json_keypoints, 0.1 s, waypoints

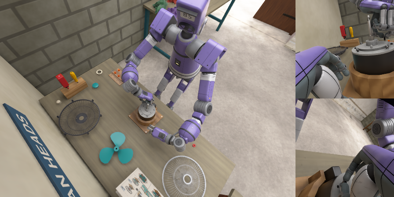R 409 50 140, 7 23 -97, -72 69 11, 0, tips 17 35 106, 19 55 108, 6 44 70, -10 40 63. L 497 204 88, -18 -54 -82, -49 78 -40, 46, tips 15 -16 124, 24 -77 126, 6 -77 126, -10 -40 66. Base. Camera 804 340 1040, -41 -31 -86, -70 71 8
{"right": {"points": [400.6, 22.5, 256.3, 416.0, 43.1, 138.7, 401.7, 56.9, 140.9], "thumb": [17.5, 34.6, 106.0], "index": [18.7, 54.9, 108.1], "middle": [6.3, 43.6, 70.3], "ring": [-9.9, 40.3, 62.9]}, "left": {"points": [518.6, 268.2, 186.4, 480.6, 229.1, 74.6, 512.5, 178.1, 100.8], "thumb": [15.0, -16.2, 124.4], "index": [24.0, -76.7, 125.7], "middle": [6.0, -76.8, 125.7], "ring": [-10.2, -40.4, 66.0]}, "base": [0.0, 0.0, 0.000]}

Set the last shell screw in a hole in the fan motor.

{"right": {"points": [401.9, 20.9, 246.3, 417.4, 41.7, 128.7, 403.1, 55.5, 130.9], "thumb": [17.5, 35.2, 105.2], "index": [18.6, 52.0, 106.3], "middle": [6.3, 43.7, 70.3], "ring": [-10.0, 40.3, 63.4]}, "left": {"points": [517.4, 267.8, 186.8, 479.7, 229.8, 74.4, 511.9, 178.3, 100.5], "thumb": [14.6, -16.2, 124.4], "index": [23.9, -77.1, 125.7], "middle": [5.8, -78.1, 125.6], "ring": [-10.2, -40.8, 64.4]}, "base": [0.2, 0.7, 0.001]}
